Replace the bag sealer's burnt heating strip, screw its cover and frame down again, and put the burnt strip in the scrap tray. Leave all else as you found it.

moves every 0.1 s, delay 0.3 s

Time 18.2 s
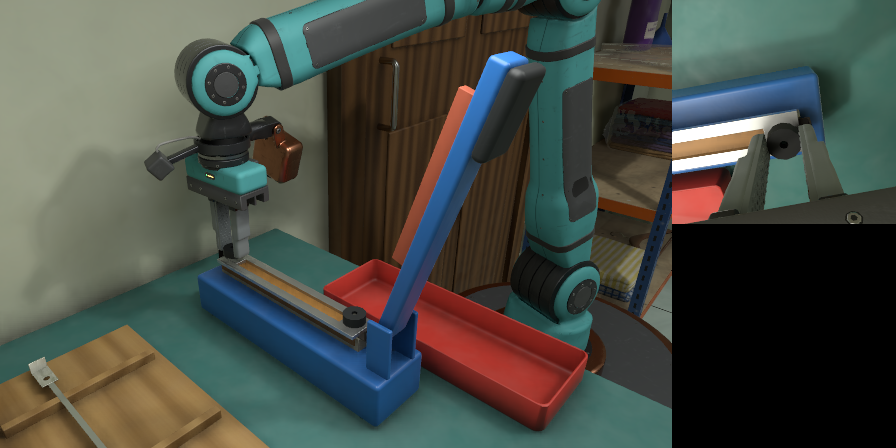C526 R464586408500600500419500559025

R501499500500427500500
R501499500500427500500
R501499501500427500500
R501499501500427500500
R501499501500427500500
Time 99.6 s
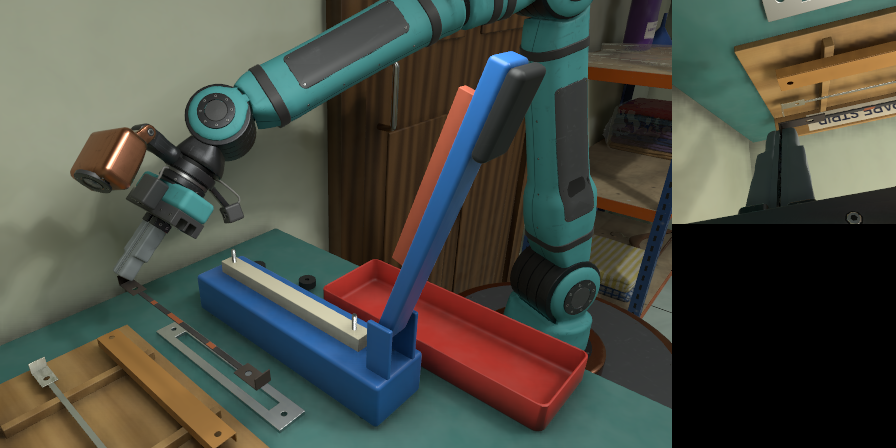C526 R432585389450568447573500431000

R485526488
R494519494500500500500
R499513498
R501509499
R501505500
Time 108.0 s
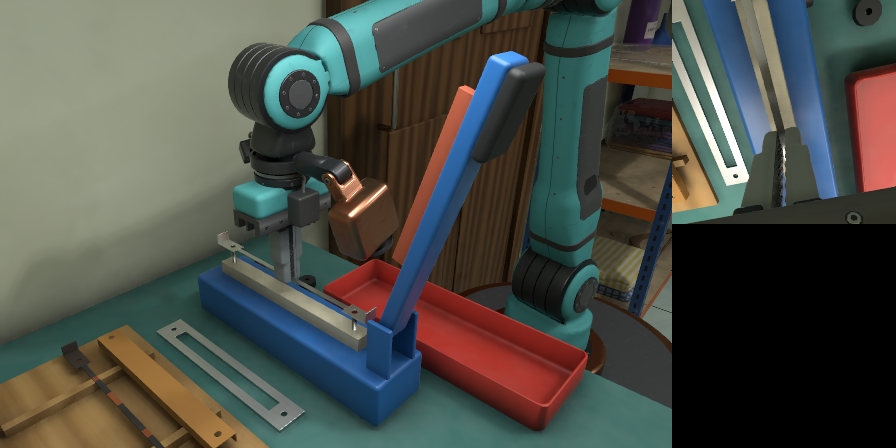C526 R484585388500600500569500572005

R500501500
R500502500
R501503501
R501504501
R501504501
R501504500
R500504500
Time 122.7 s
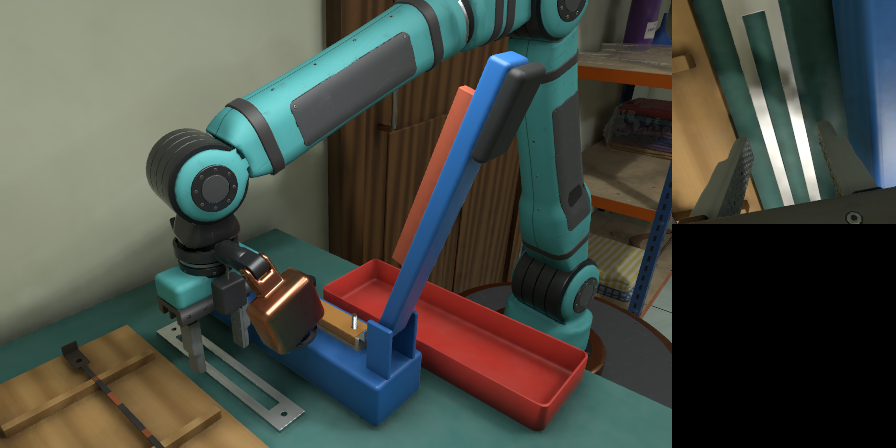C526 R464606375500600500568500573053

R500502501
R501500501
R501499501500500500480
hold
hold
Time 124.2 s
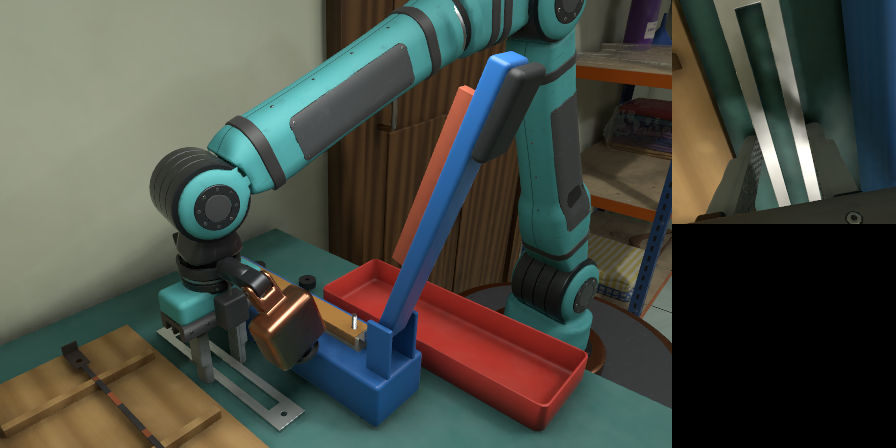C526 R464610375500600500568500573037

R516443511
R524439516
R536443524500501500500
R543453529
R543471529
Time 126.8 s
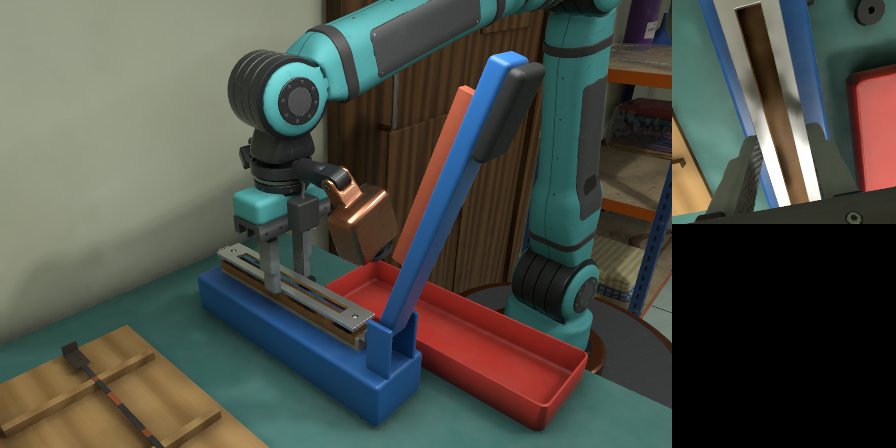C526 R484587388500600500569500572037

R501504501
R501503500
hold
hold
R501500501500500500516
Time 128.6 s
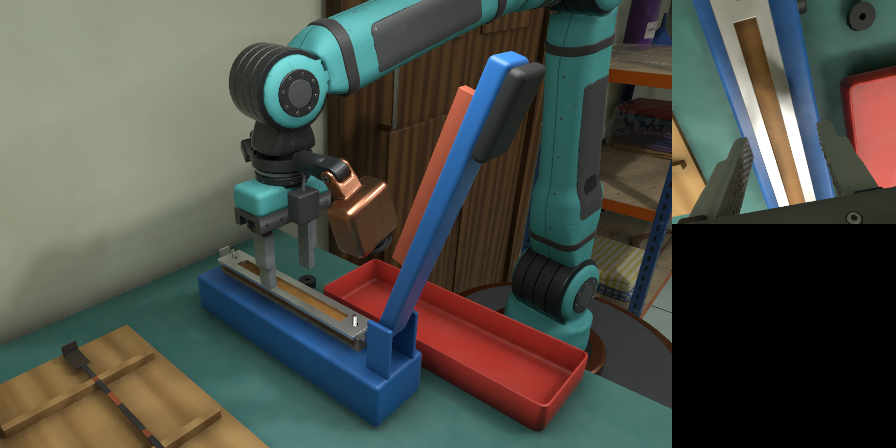C526 R484584392500600500571500571053

R507536550500508500500
R505533538500506500500
R503522524501504500500
R502513514
R502505507
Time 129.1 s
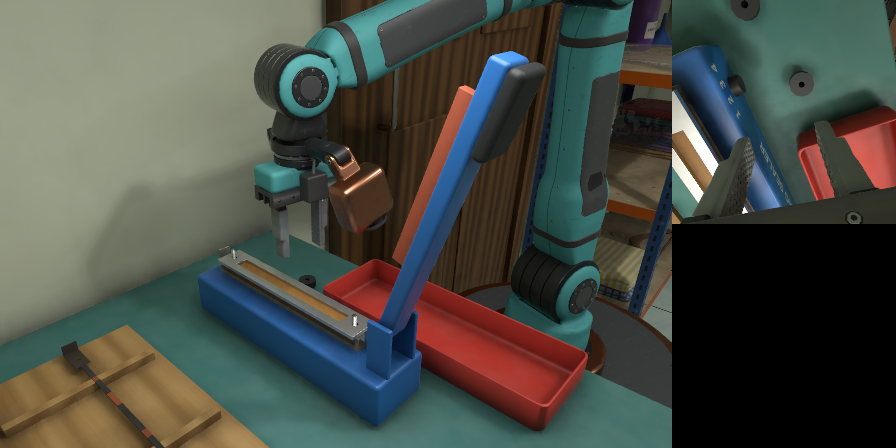C526 R487590415500600499579500561050

hold
hold
R501499500
hold
hold
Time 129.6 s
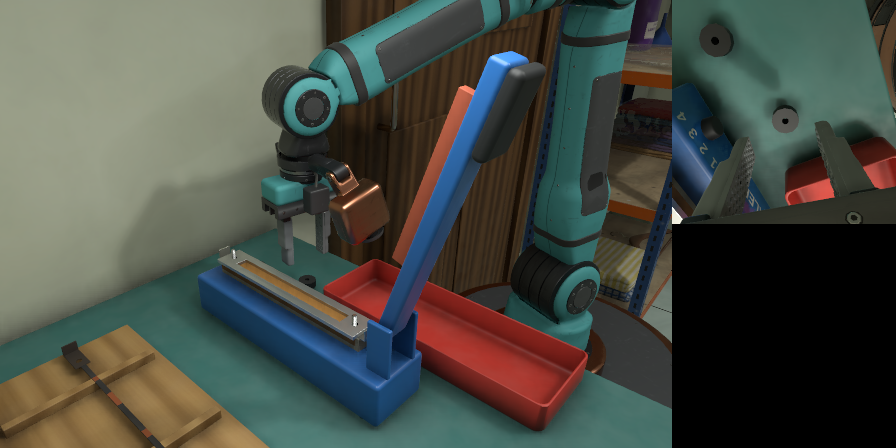C526 R488596421500600500581500558050

R501508500500500500493
R502516500500500500492
R502523500
R502523500
R502521500
R501517500
R501514500
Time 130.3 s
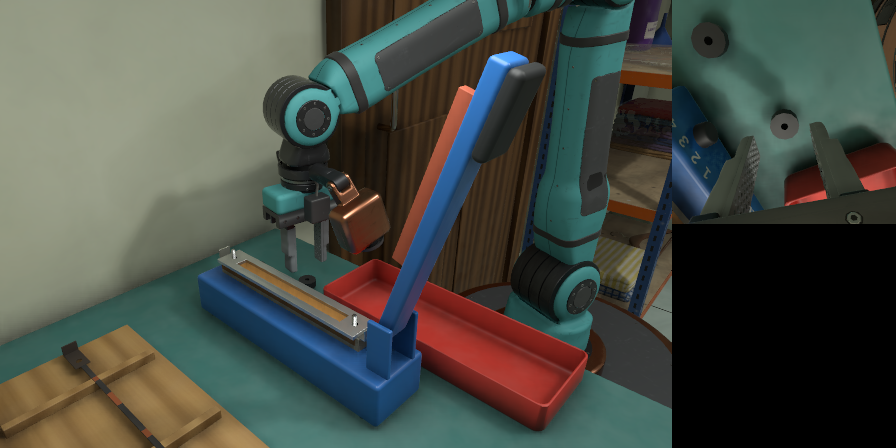C526 R488600421500600500581500558042

R501511500
hold
R501503500
hold
R501499500500500500478
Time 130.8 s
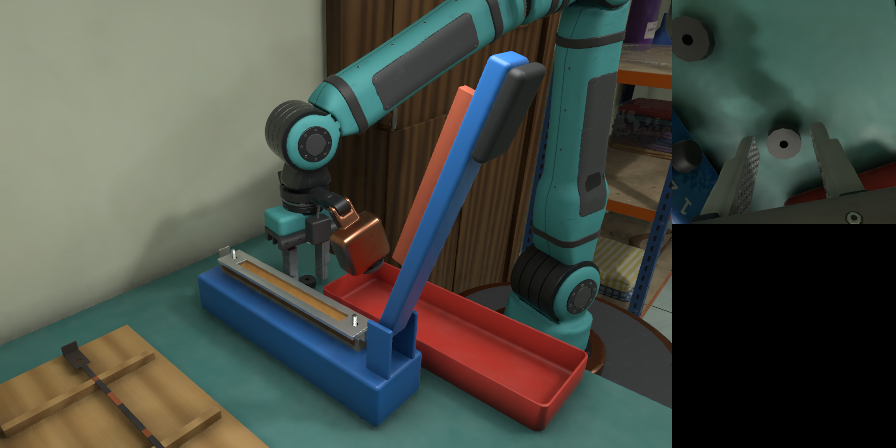C526 R488608421500600500581500558042

R501499501
hold
hold
hold
R501499500500500500493
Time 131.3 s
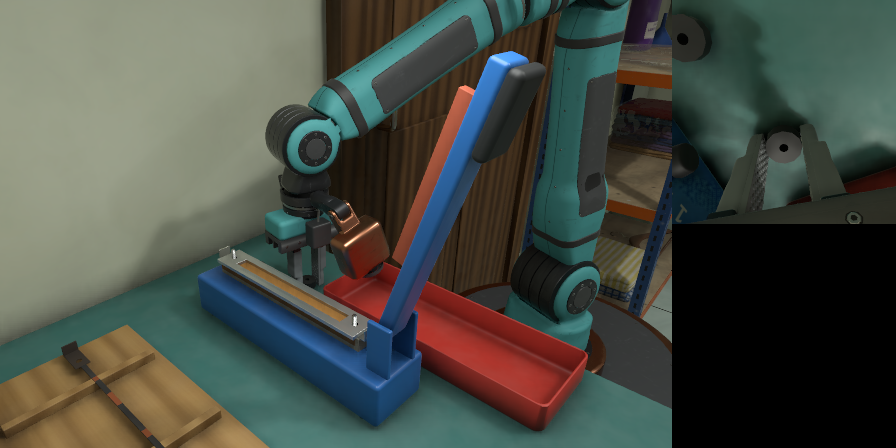C526 R488609421500600500581500558025

R501499500500500500504
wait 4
R500493500
R501486499499501500500
R503475492499506500500
R505467483499514500500
R508461469499525499500
R511460457499534498500
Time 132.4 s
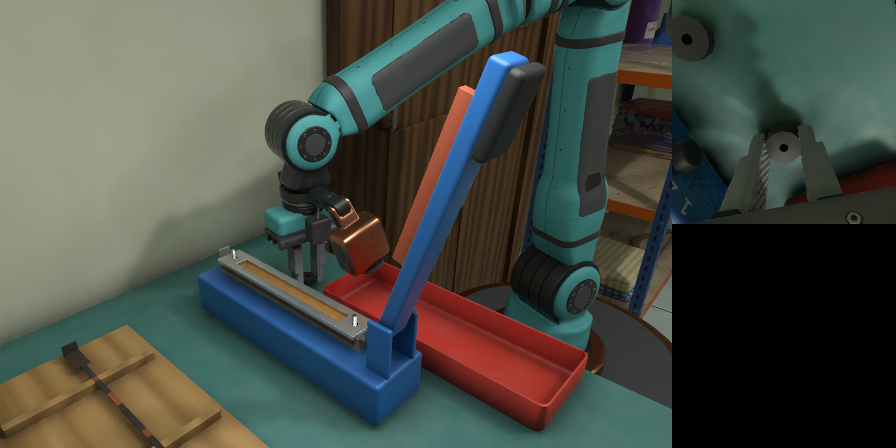C526 R488607421500600500582500558024

R514461448499541497500
R515463443499544497500
R516466440499546497500
R516469438499548497500
R517474437499549496500
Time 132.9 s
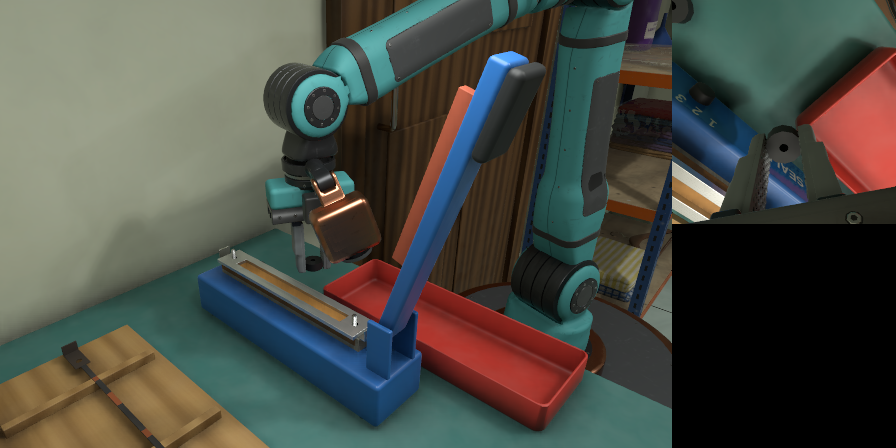C526 R492592406502600499598498520024

R517479439499547496500
R518485445499540496500
R518491455499530497500
R516497469499518498500
R513500481
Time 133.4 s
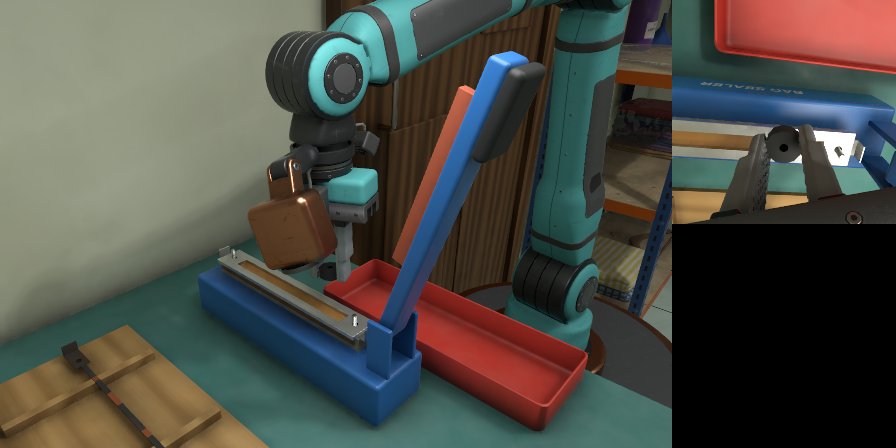C526 R498581381505600496589494454024

R509501490
R506501495500501500500
R504505498
R502508499
R501510500
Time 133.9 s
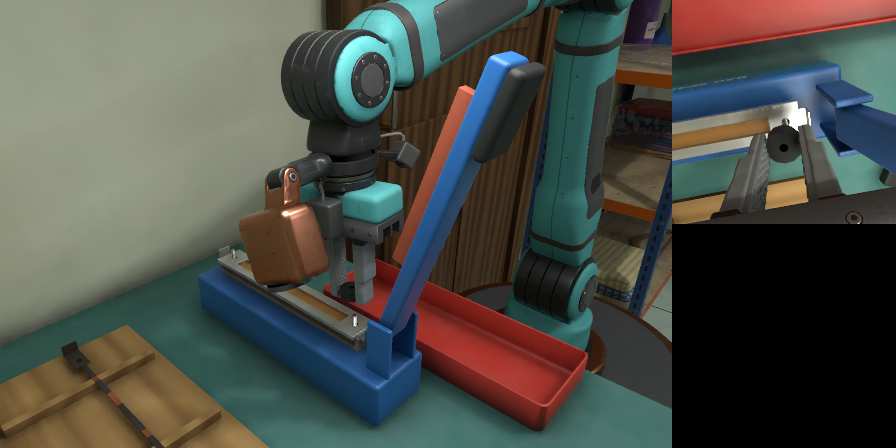C526 R503580370506600494577491436024

R501509501
hold
hold
hold
R500499500
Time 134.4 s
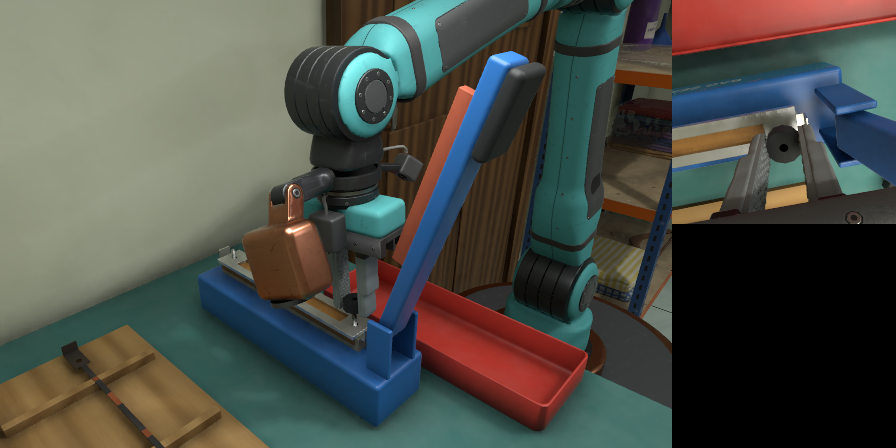C526 R504584369506600494576491436024

hold
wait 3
R501500501
R500501501
R500502501
R500503501
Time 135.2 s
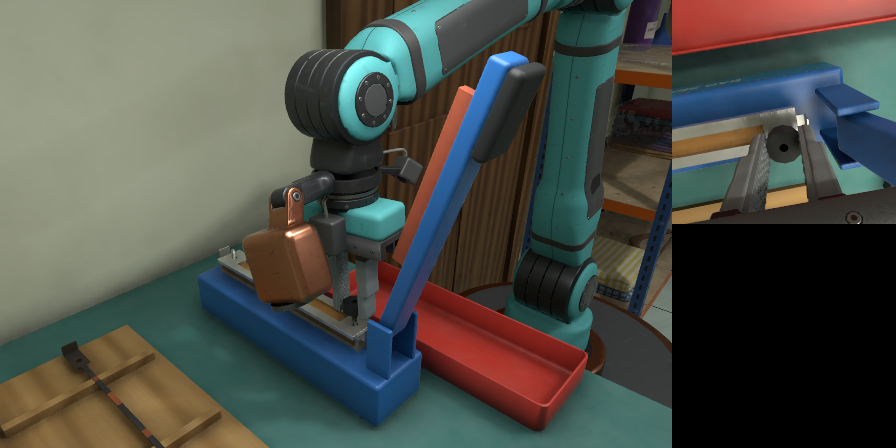C526 R504584369506600494576491436024

R501503501
R501503501
R501504500
R501504500
hold
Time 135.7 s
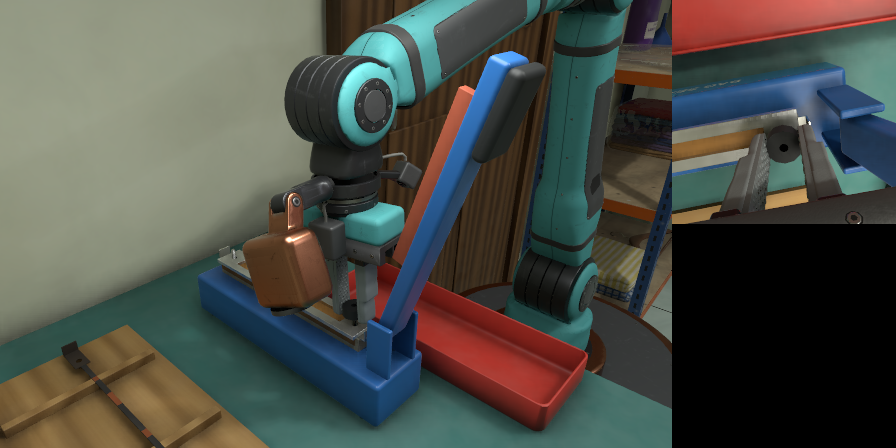C526 R504586369506600494576491436024

hold
hold
R501500501498507497500
R501500501497515495500
R501500501498528493500
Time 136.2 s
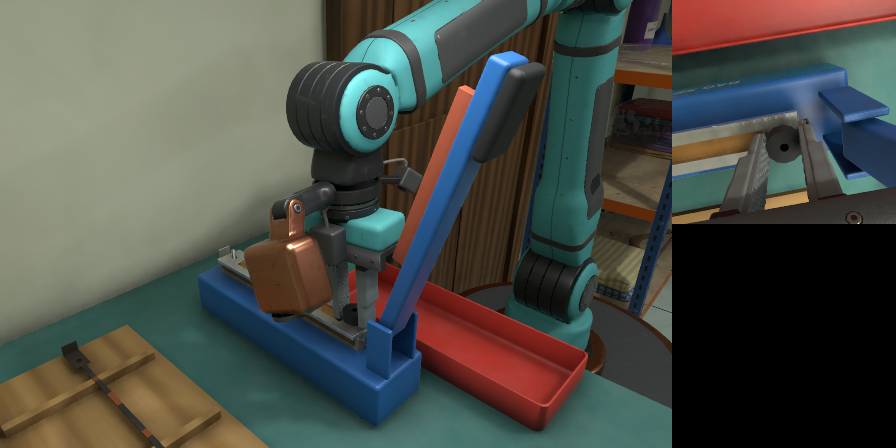C526 R504587369506600494576492436025

R501500501500539493500
R501500501503547494500
R501500501504550494500
R501500501505551495500
R501500501505549495500
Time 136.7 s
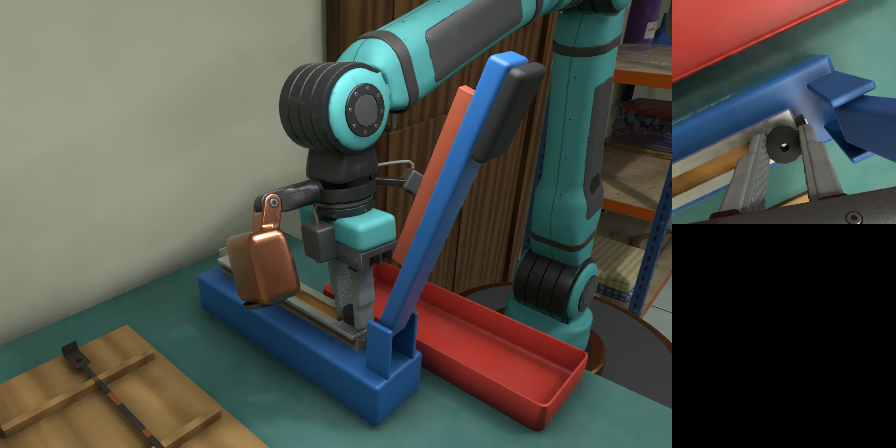C526 R504587369509599491551487415025

R501500501503535496500
R501500501501515498510
R501500501498484501509
R500500501496457504500
R500498501494438506500
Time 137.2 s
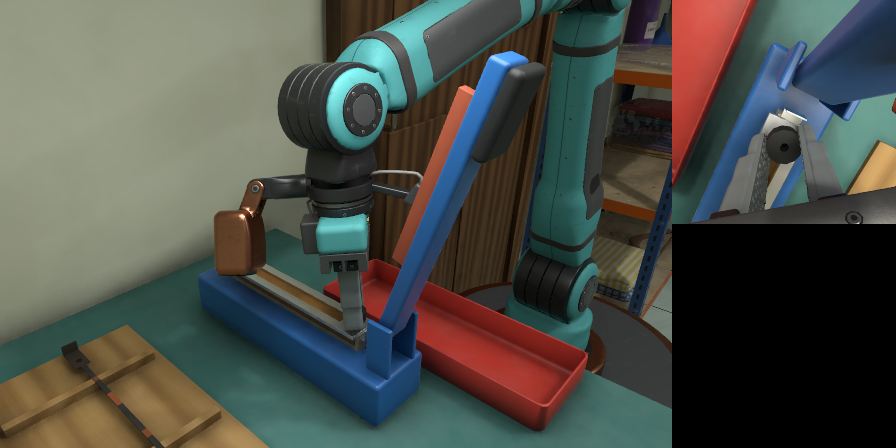C526 R504587369510599490492491401025

R500498500493430507500
R501498501492428507500
R501499501492428507500
R501499501492428507500
R500499501493432507500
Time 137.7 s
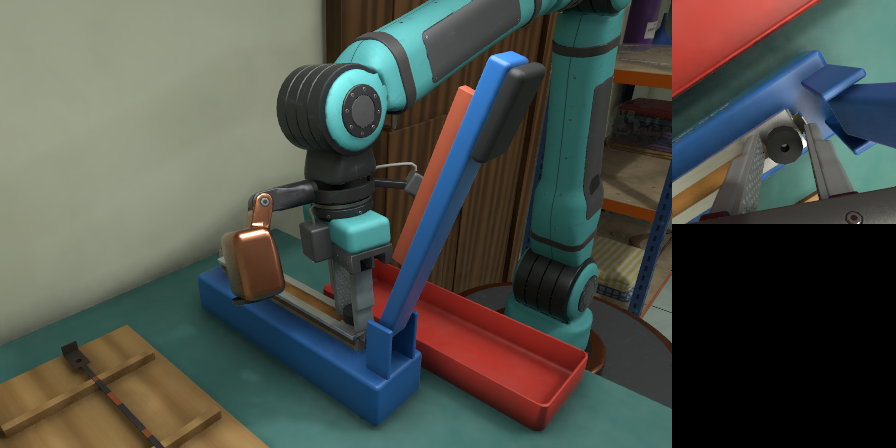C526 R504587369510599491554487417034

R500499501495451505500
R500499501498477502486
R500499501501513498500
R500499500504542496500
R500499500506562494500
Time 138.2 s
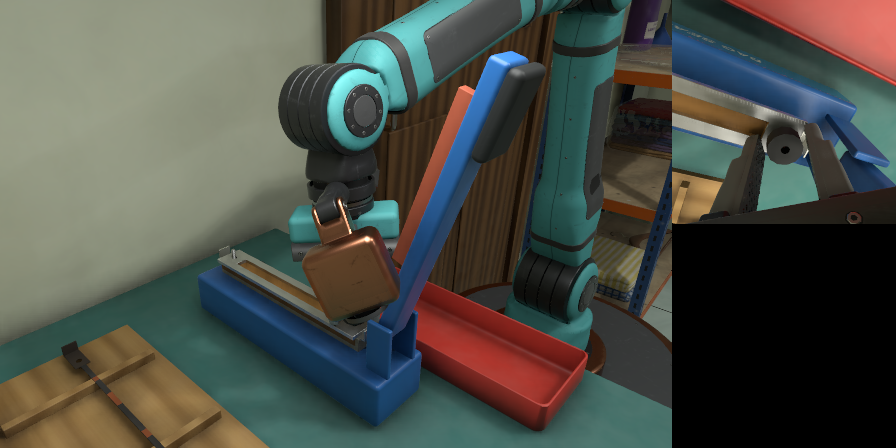C526 R504587369510599490599490492034

R500499500507570493500
R500499500507573492492
R500499501507574492500
R500499501507574493500
R500499501507570493500
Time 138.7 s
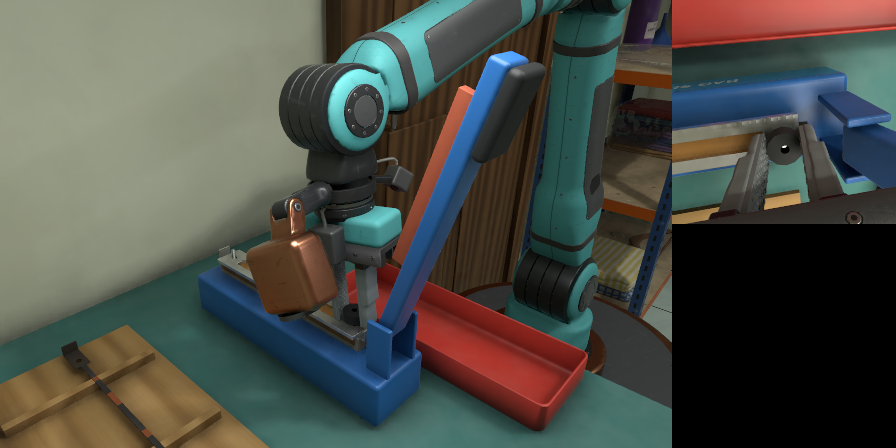C526 R504587369510599491574487434025

R500499501505550495500
R500499501502524498510
R500499501499488502509
R500498501496458504500
R501498500494439506500
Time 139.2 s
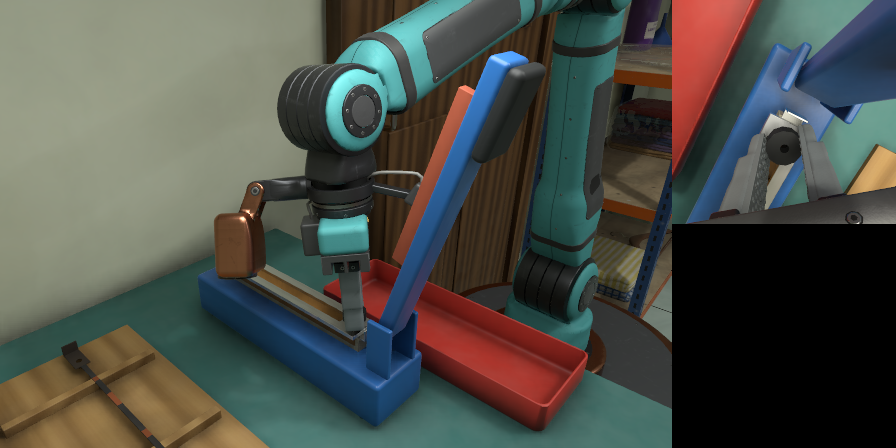C526 R504587369510599490491491401025

R501499500493431507500
R501499501492428507500
R500499501492427507500
R500499501492427507500
R500499501493432507500
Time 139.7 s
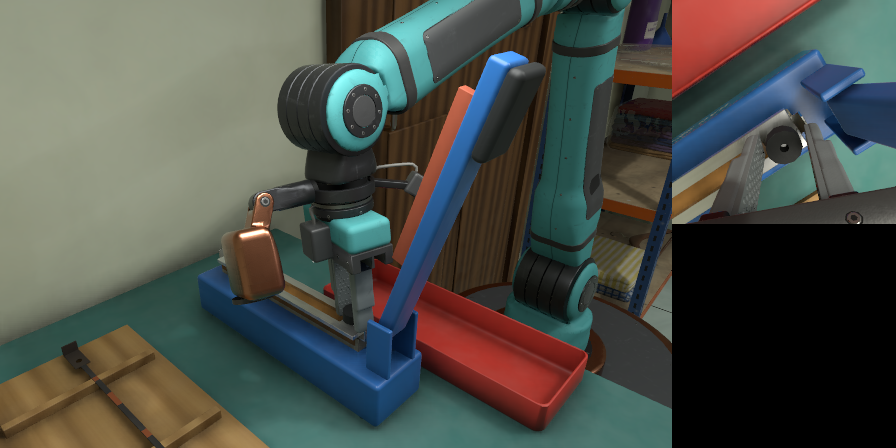C526 R504587369510599491553487416034

R501499501495451505500
R501498501498477502486
R501498501501513498500
R500499501504543495500
R500499501506562494500
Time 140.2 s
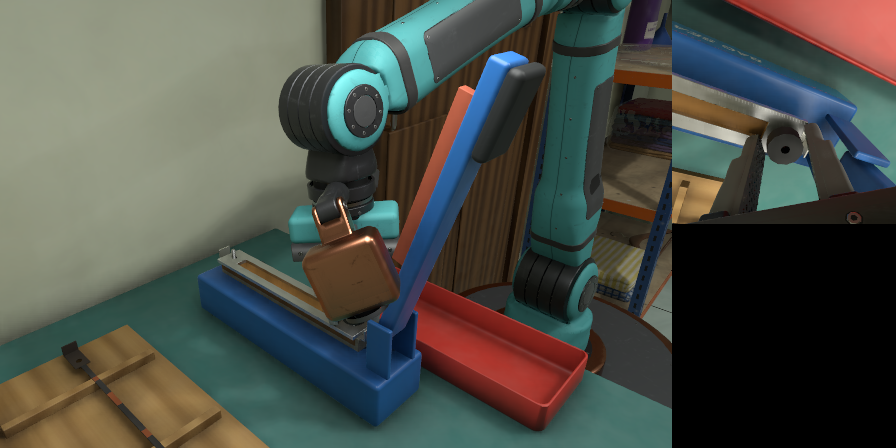C526 R504587369509599490599489488034

R500499501507570493500
R500499501507572493492
R500499501507572492500
R500499501507572492500
R500499501507568493500
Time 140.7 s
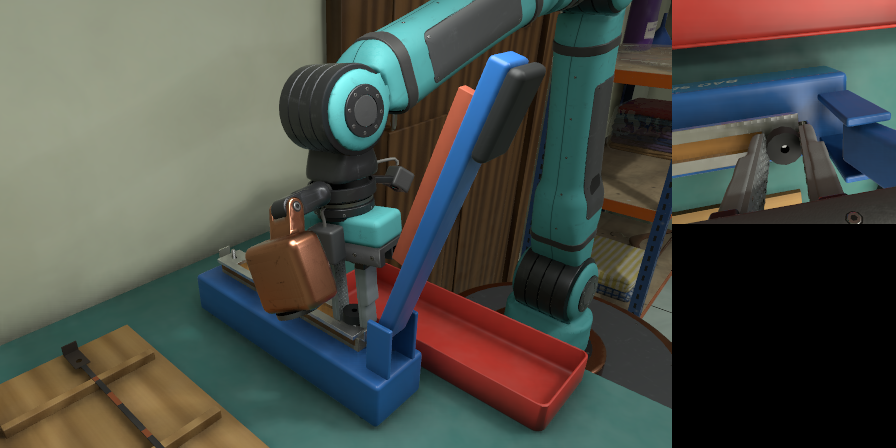C526 R504587369509599490573487433025

R500499501505549495500
R500499501502524498510
R500499501499487501509
R500498501496458504500
R501498500494438506500
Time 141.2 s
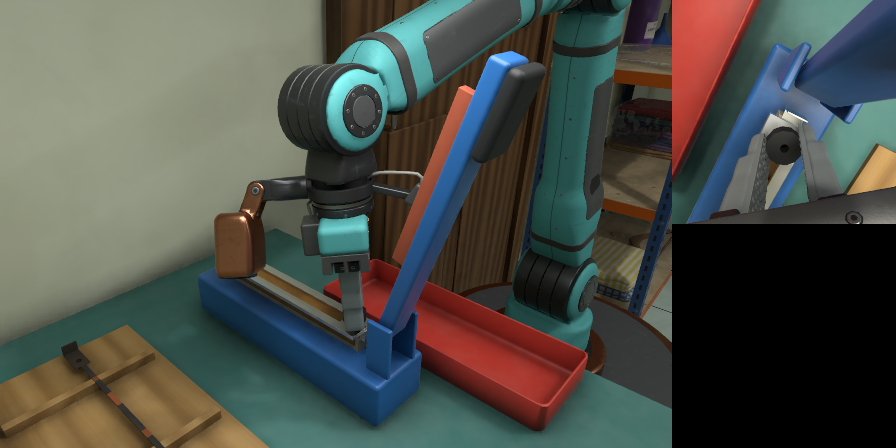C526 R504587369510599490491491401025

R501498500493430507500
R501499501492428507500
R501499501492428507500
R500499501492428507500
R500499501493431507500
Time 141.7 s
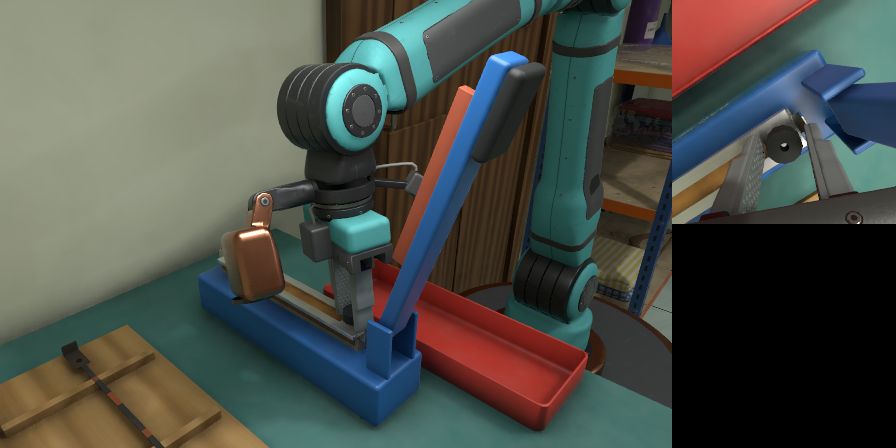C526 R504587369510599491545487411034

R500499501495450505500
R501499501498477502486
R501499501501513498500
R501499501504543495500
R500499501506562494500
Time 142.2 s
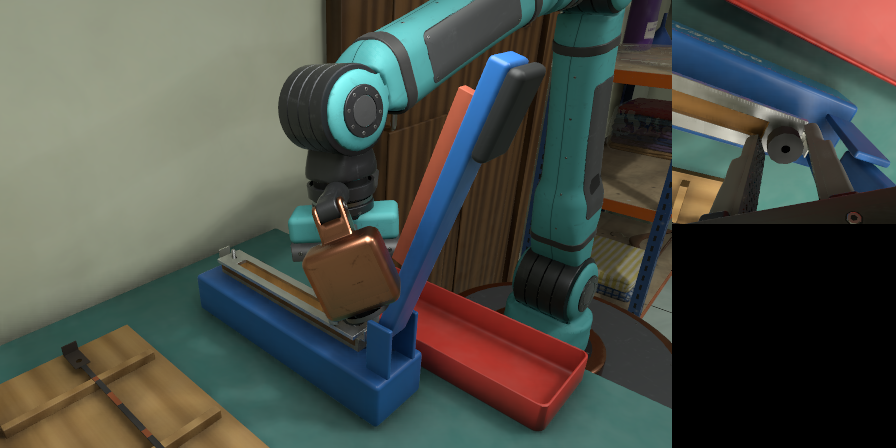C526 R504587369509599490599490489034

R500499500507570493500
R500499500507572493492
R500499500507572492500
R500499501507572492500
R500499501506569493500
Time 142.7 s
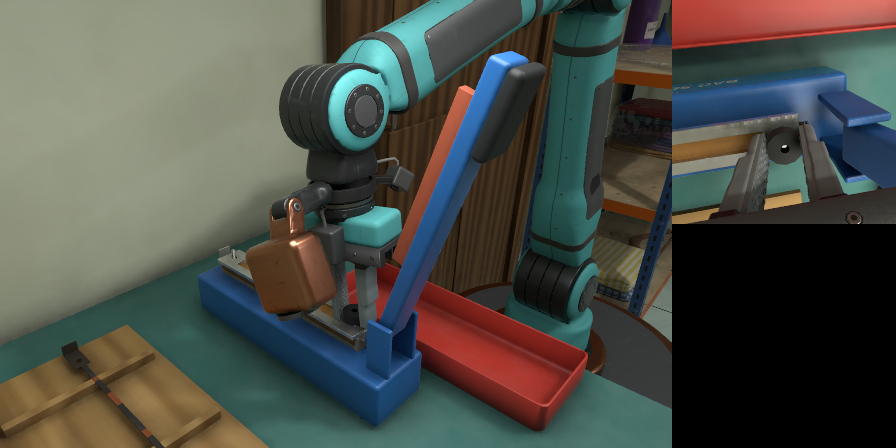C526 R504587369509599491573487433025

R500499501505550495500
hold
R500499501501510499504
hold
hold
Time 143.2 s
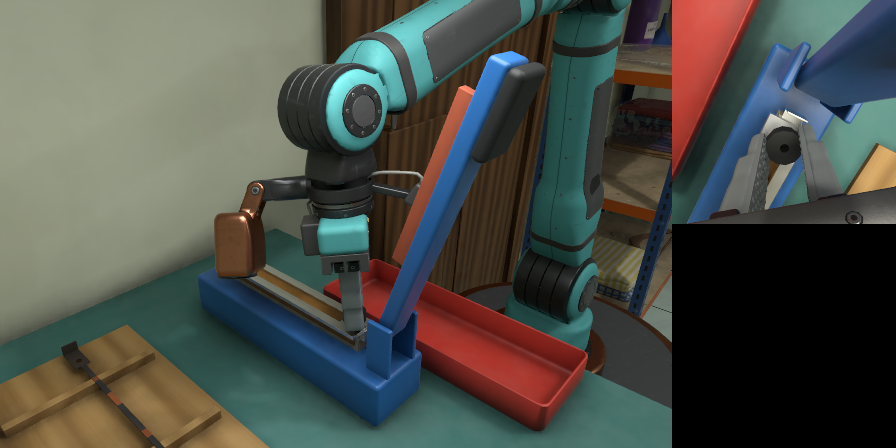C526 R504587369510599490491491401025

hold
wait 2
R500498501497476503510
R500498501495453505500
R501498501493435506500
R501499501492430507500
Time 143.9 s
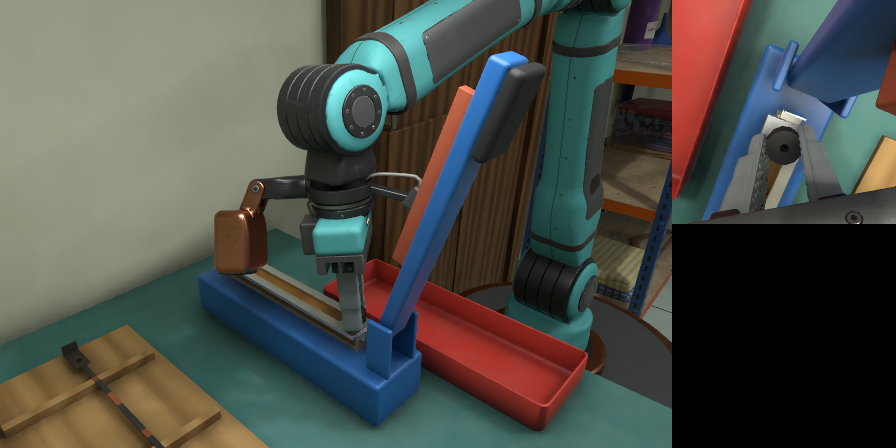C526 R504587369510599491485492401025

R501499500492428507500
R500499501492428507500
R500499500493428507500
R500499501493432506500
R501499501495451504500
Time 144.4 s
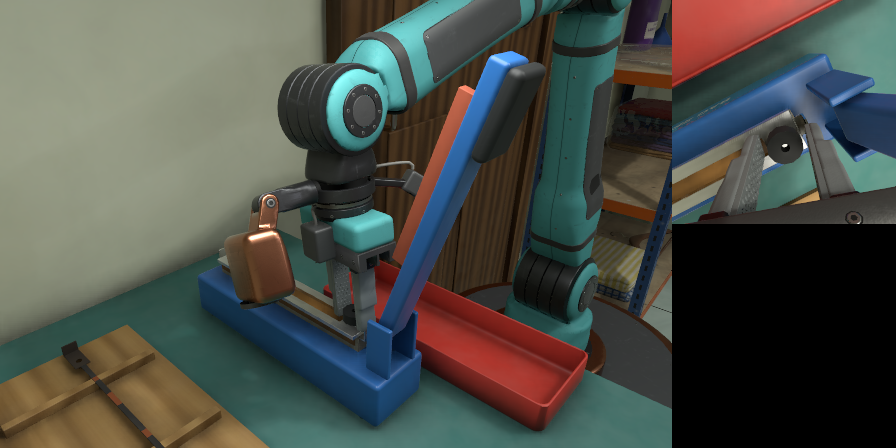C526 R504587369510599491562487423035

R501499501497476502485
R501499501501513499500
R500499501504543496500
R500499500506562494500
R500499500507570493500
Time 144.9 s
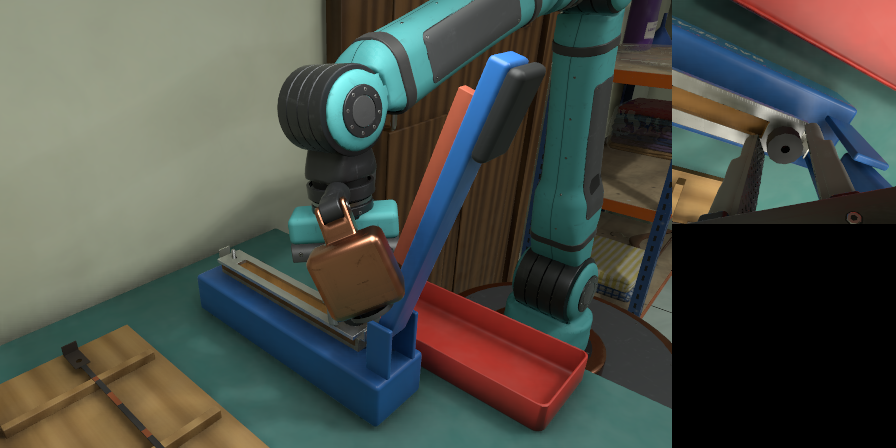C526 R504587369510599491599489492035

R500499500507572492492
R500499501507572492500
R500498501507572492500
R500498501506569493500
R500498501505550495500
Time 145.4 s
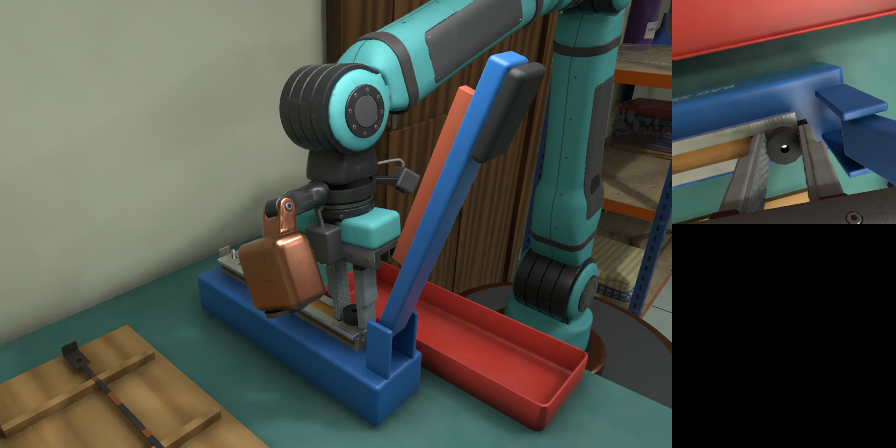C526 R504587369509599491573487433025

R500498501502524498510
R500498501499487502509
R500498501496457504500
R501499500494438506500
R501499500493430507500
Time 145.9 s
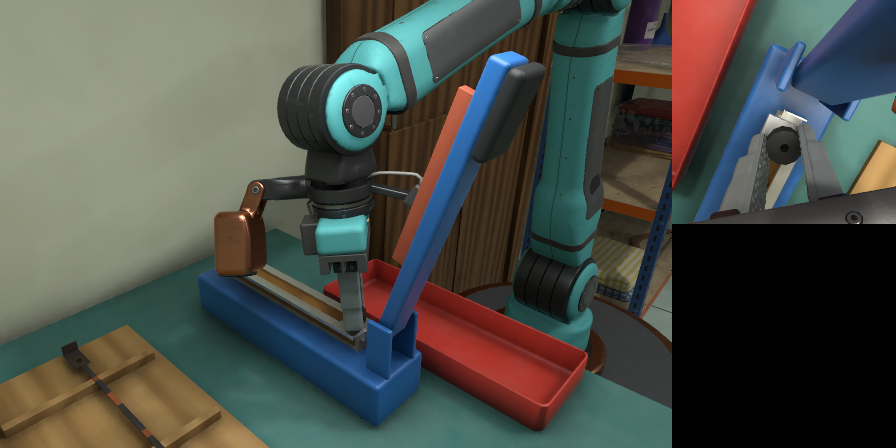C526 R504587369510599490489491401026

R501499501492428507500
R501499501492428507500
R500499501492428507500
R500499501493432506500
R500499501495451505500
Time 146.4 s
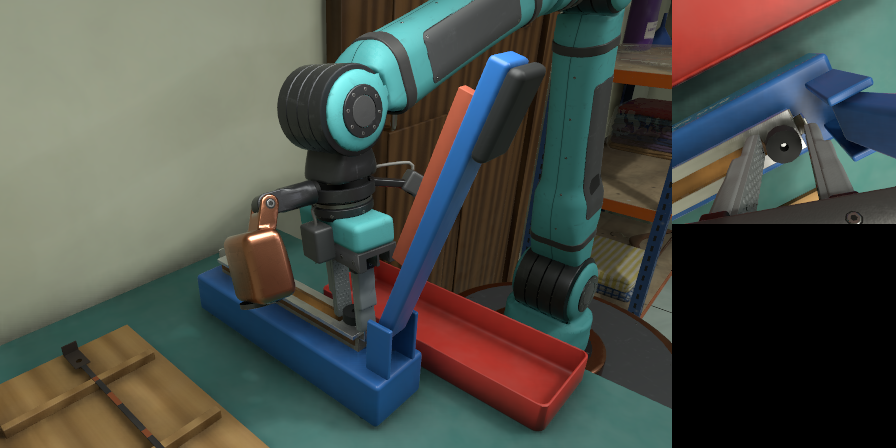C526 R504587369510599491562487423034

R500499501498476502486
R501499501501513499500
R501499501504542496500
R500499501506562494500
R500499500507570493500
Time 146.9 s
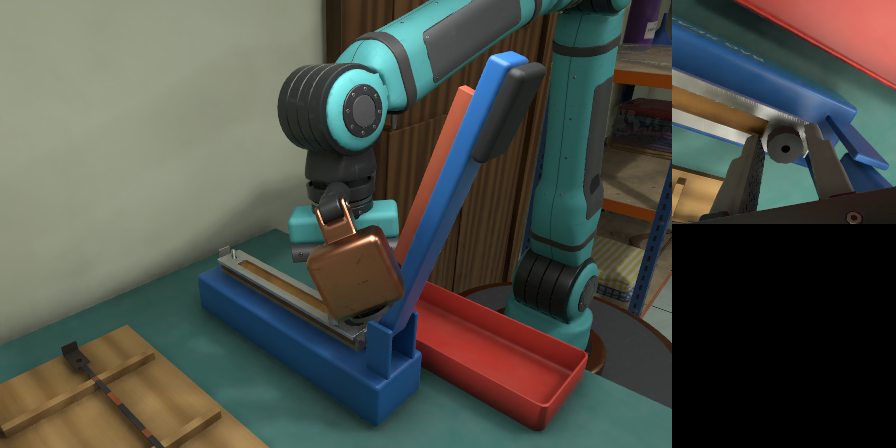C526 R504587369510599490599490494032

R500499500507572492492
R500499500507573492500
R500499501507572492500
R500499501506569493500
R500499501505549495500
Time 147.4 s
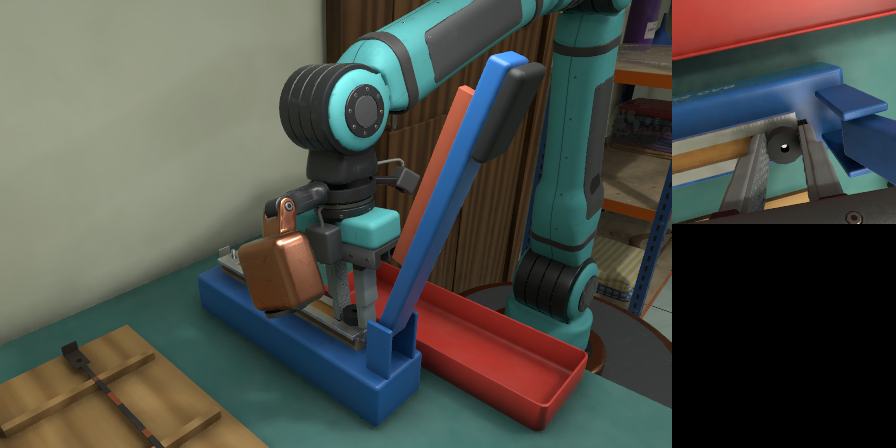C526 R504587369509599491573487433025

R500499501502523498510
R500498501499487502509
R501498501496458505500
R501498500494438506500
R501499500493430507500
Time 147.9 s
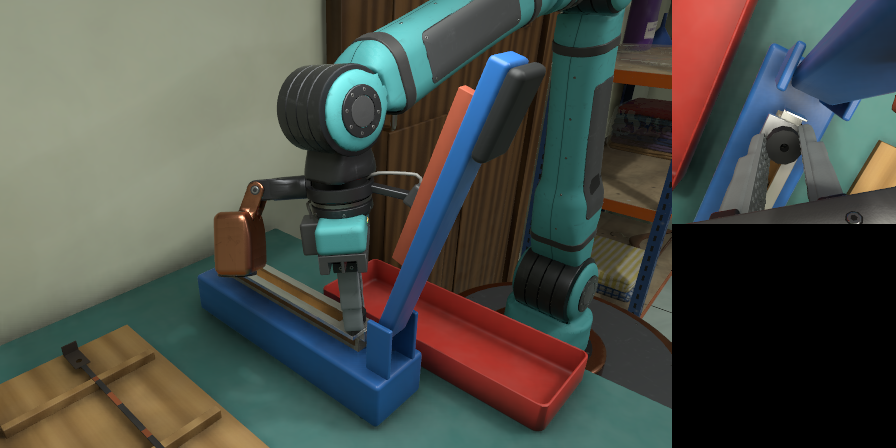C526 R504587369510599490491491401025

R500499501492428507500
R501499501492428507500
R501499501492428507500
R500499501493432506500
R500499501495451504500
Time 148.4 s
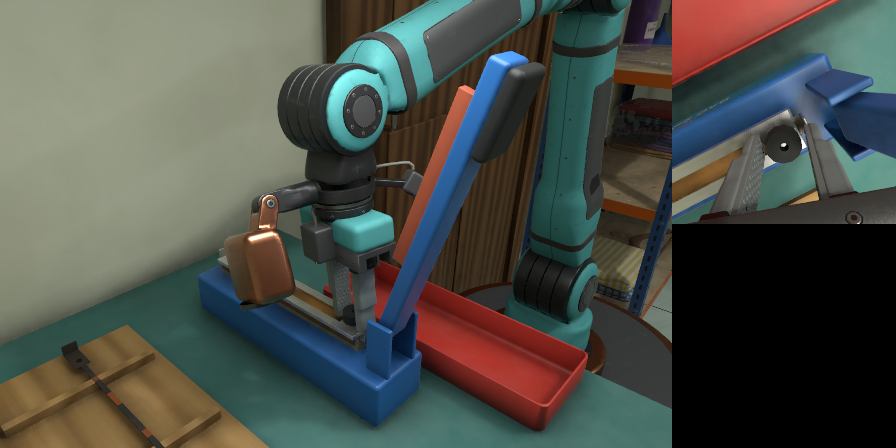C526 R504587369510599491562487423034

R500499501498476502486
R501499501501513499500
R500499500504543496500
R500499500506562494500
R500499501507570493492
